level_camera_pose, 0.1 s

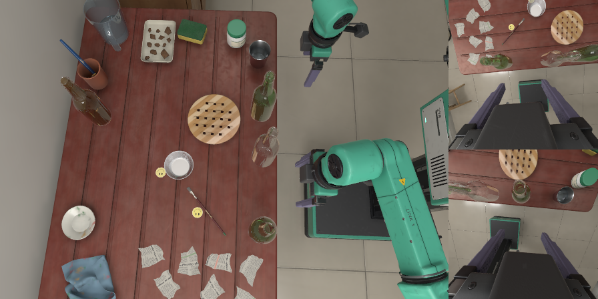R 209 787 430, 0 100 0, 4 0 100, 80. L 166 758 120, -16 99 0, 4 0 100, 80. Camera 1080, -1 97 26, 100 1 0
R552697357500600500504500600080 L542689280484599500504500600080

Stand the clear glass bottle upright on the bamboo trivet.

R552697358500600500504500600080 L541691288467594501504500600080
